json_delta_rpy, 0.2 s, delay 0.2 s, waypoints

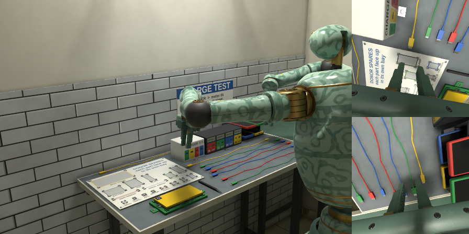R 537 -99 110, 0 0 -100, 99 13 0, 22. L 473 432 118, 7 9 -99, -99 -13 -8, 26. Base. Camera -722 1107 604, 86 -45 -26, -47 -88 -3

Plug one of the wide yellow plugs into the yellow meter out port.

{"right": {"position": {"x": -0.4, "y": 0.8, "z": -0.6}, "rotation": {"roll": -0.1, "pitch": 0.0, "yaw": -0.1}}, "left": {"position": {"x": 0.1, "y": 0.1, "z": -0.2}, "rotation": {"roll": -0.1, "pitch": 0.0, "yaw": 0.0}}, "base": {"forward": 11.6, "left": -16.1, "turn_left": 0.6}}
